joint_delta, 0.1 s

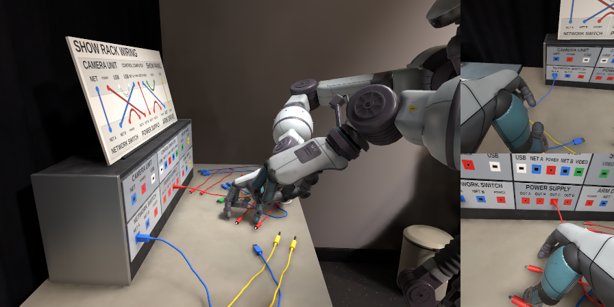R joints 111 32 -108 110 28 -62 129, 743 43 821, 15 43 -89, 95 -32 1, 47, tips 22 12 153, 21 104 155, 8 55 93. L joints 104 86 -79 128 56 -53 88, 654 351 1009, 20 -43 -88, -91 -42 0, 22, tips 24 -29 133, 25 -87 135, 9 -54 93. Torso joints 422. Base. Camera 698 960 1275, 8 -96 -26, -100 -8 -1

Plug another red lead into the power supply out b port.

R500499501497501501498494t500505492i501494490m500500500 L500500500500500500500501t500500500i500500500m500500499 B500500500
